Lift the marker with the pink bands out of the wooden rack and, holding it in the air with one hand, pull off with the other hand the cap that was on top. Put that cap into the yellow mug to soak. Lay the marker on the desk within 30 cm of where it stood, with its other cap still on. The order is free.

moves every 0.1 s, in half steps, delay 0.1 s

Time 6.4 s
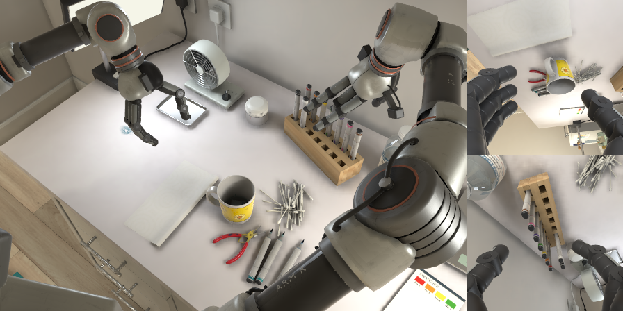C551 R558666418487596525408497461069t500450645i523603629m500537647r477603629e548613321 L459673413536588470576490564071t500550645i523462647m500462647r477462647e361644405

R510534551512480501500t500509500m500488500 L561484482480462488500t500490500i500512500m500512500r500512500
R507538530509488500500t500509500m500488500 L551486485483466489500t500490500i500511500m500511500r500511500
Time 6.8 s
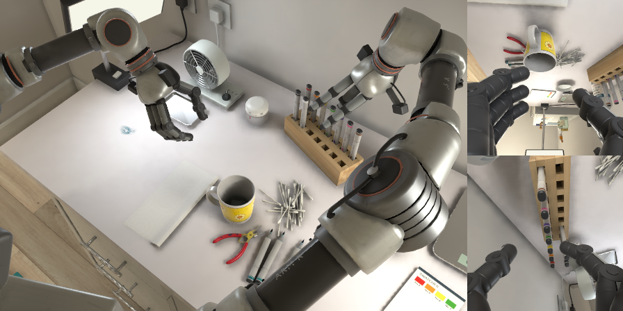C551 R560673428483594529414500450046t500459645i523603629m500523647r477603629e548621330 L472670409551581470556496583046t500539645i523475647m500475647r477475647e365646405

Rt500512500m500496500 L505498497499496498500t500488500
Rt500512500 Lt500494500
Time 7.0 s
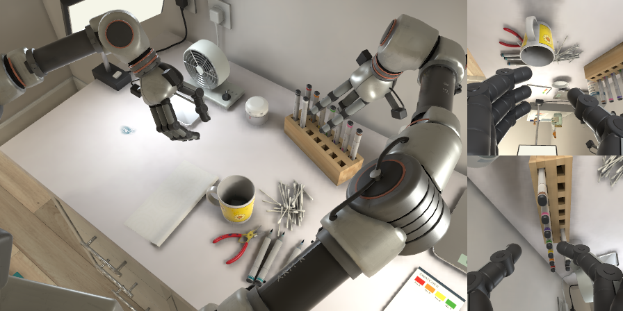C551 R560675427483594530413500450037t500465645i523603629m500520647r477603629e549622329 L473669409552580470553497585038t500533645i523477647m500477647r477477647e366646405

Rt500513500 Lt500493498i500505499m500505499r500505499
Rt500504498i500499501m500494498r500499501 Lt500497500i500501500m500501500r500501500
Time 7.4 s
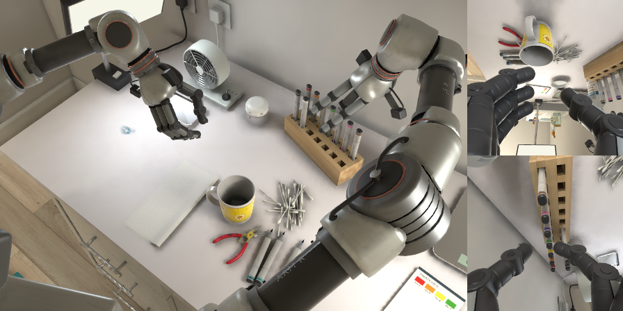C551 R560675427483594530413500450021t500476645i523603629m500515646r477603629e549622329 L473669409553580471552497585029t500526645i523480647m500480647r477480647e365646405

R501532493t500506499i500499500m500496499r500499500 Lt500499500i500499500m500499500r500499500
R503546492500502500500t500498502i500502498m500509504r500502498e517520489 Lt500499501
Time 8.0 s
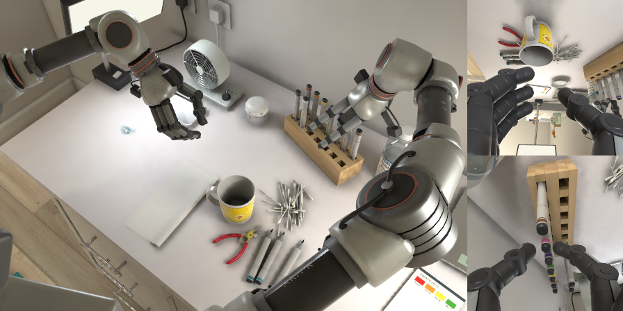C551 R561687426483594530413500451019t500480644i523603629m500517646r477603629e552626327 L473669409553580471552497585026t500523645i523479646m500479646r477479646e365646405

R500510500
hold
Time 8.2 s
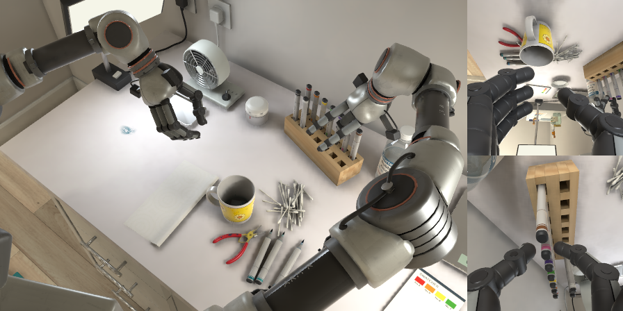C551 R561689426483594530413500451019t500480645i523603629m500517646r477603629e552627327 L473669409553580471552497585027t500523645i523479646m500479646r477479646e365646405

hold
Rt500502500m500498500
Rt500504500m500495500
hold
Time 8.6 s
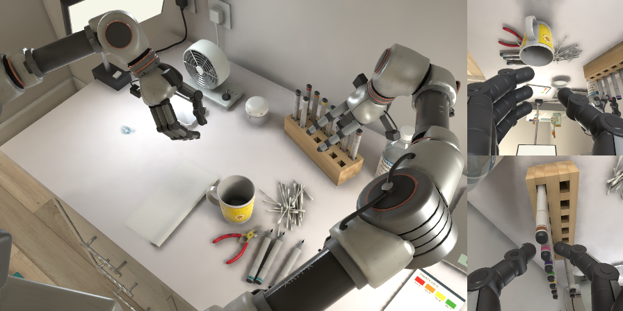C551 R561689426483594530413500451018t500481645i523603629m500517646r477603629e552627327 L473669409553580471552497585027t500523645i523479646m500478646r477478646e365646405

Rt500504500m500495500
Rt500504500m500495500
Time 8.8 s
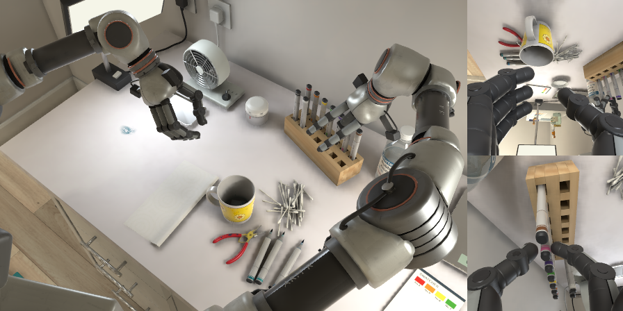C551 R561689426483594530413500451012t500483645i523603629m500514647r477603629e552627327 L473669409553580471552497585027t500523645i523479646m500478646r477478646e365646405

Rt500504500m500495500
Rt500499500m500499500
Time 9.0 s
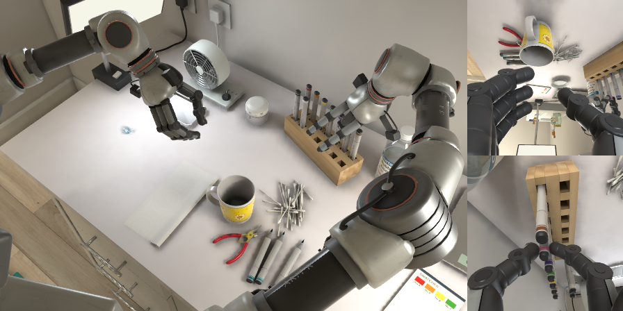C551 R561689426483594530413500451009t500485645i523603629m500512647r477603629e552627327 L473669409553580471552497585027t500523645i523479646m500478646r477478646e365646405

Rt500508496i500497503m500486493r500497503
Rt500517491i500494505m500472484r500494505
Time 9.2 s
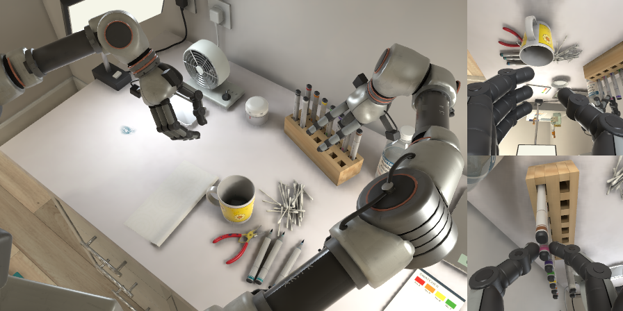C551 R561689426483594530413500451009t500485645i523603629m500511647r477603629e552627327 L473669409553580471552497585027t500523645i523479646m500478646r477478646e365646405

Rt500525487i500494505m500465477r500494505
R500494500i500494505r500494505
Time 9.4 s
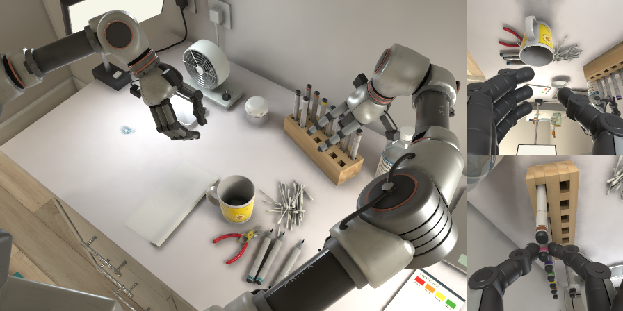C551 R561689426483594530413500451005t500486644i523599632m500509646r477599632e552627327 L473669409553580471552497585027t500523645i523479646m500478646r477478646e365646405

R500466500i500494505r500494505
R500434500i500494505r500494505
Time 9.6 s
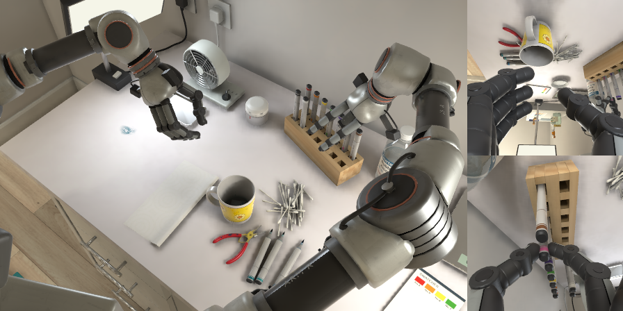C551 R561688426483594530413500451004t500487644i523596634m500509646r477596634e552627327 L473669409553580471552497585027t500523645i523479646m500478646r477478646e365646405

R495412498501500502500i500493505r500493505
R485410492504496503500
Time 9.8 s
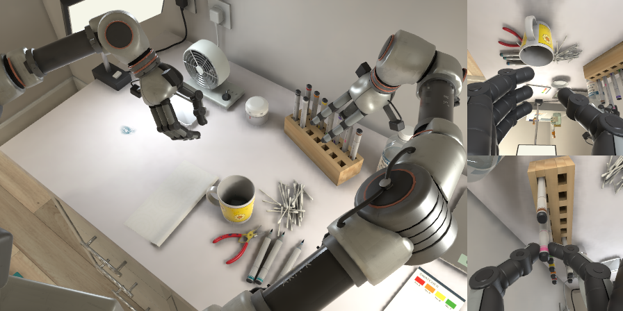C551 R560679426483594530413500451004t500487644i523593637m500509646r477593637e551624327 L473669409553580471552497585027t500523645i523479646m500478646r477478646e365646405

R460434480513490512500
R434466467520484521500i500498501r500498501
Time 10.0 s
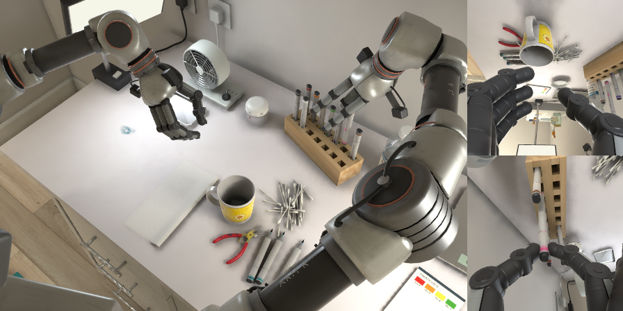C551 R558670425481593532414500449004t500487644i523589640m500509646r477589640e550621326 L473669409553580471552497585027t500523645i523479646m500478646r477478646e365646405

R420490458525482528500i500498501r500498501
R413500457526480529500i500497502r500497502e550548418
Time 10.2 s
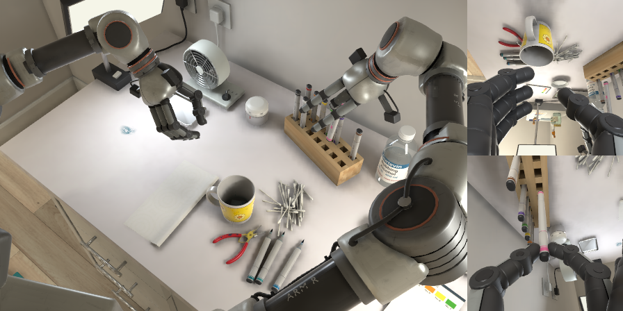C551 R549667421471588538418497443004t500487644i523588641m500509646r477588641e553620318 L473669409553580471552497585027t500523645i523479646m500478646r477478646e365646405

R410504456526478529500i500496502r500496502 L500502500
R411506458529478530500
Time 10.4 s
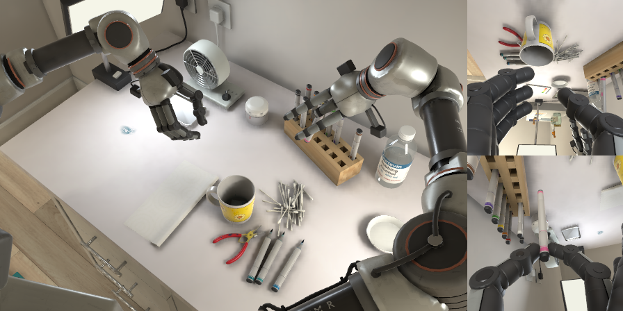C551 R539667416459580544422495437004t500487644i523587641m500509646r477587641e558625309 L473669409553580471552497585027t500523645i523479646m500478646r477478646e365646405

R410506456529478530500
R412506455527478531500i500498501r500498501 L500500500
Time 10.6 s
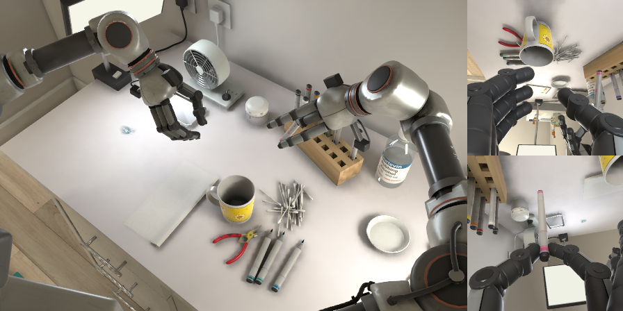C551 R529667412447570549428494431004t500487644i523584643m500509646r477584643e563631302 L473669409553580471552497585027t500523645i523479646m500478646r477478646e365646405

R413506457527480531500i500497501r500497501
R413508457527480531500
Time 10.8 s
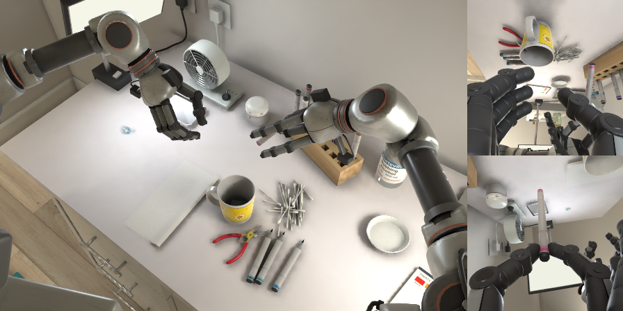C551 R519668407437559550435494425004t500487644i523583643m500509646r477583643e566638296 L473669409553580471552497585027t500523645i523479646m500478646r477478646e365646405

R413508457528478528500
R416508460525480528500i500497501r500497501e506532477
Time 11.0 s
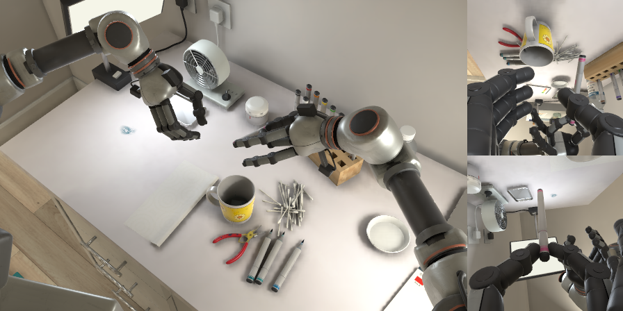C551 R509668403427546551441496419004t500487644i523580644m500509646r477580644e567644292 L473669409553580471552497585027t500523645i523479646m500478646r477478646e365646405

R429508467522484525500e503522485
R447506475516488519500e503518492
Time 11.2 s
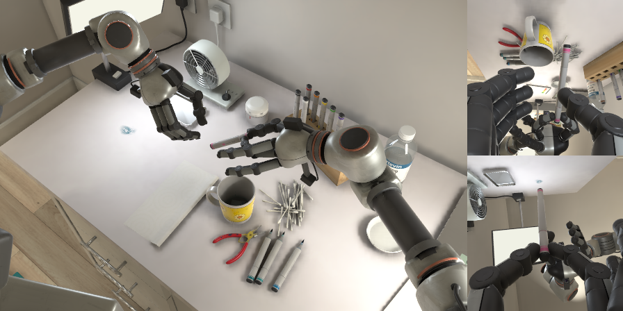C551 R500668398420534549447498415004t500487644i523579644m500509646r477579644e568648289 L473669409553580471552497585027t500523645i523479646m500478646r477478646e365646405

R473504487510492511500
R491502496
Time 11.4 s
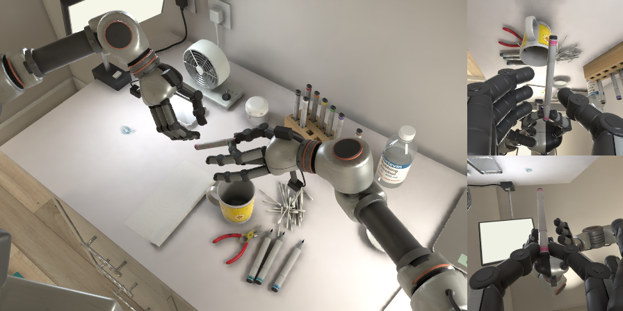C551 R495669396416527547451500413004t500487644i523578645m500509646r477578645e568650288 L473669409553580471552497585027t500523645i523479646m500478646r477478646e365646405

hold
hold
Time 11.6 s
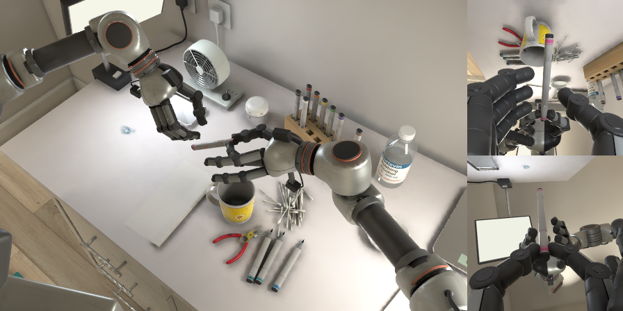C551 R495669396416526547451500413004t500487644i523578645m500509646r477578645e568650288 L473669409553580471552497585027t500523645i523479646m500478646r477478646e365646405

hold
L514512493499500498500
L526522485498500496500
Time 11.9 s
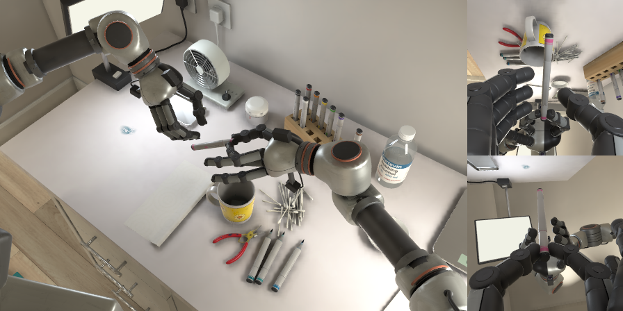C551 R495669396416526547451500413004t500487644i523578645m500509646r477578645e568650288 L473669409553580471552497585027t500523645i523479646m500478646r477478646e365646405

L531528482498500496500
L530528485498500496500
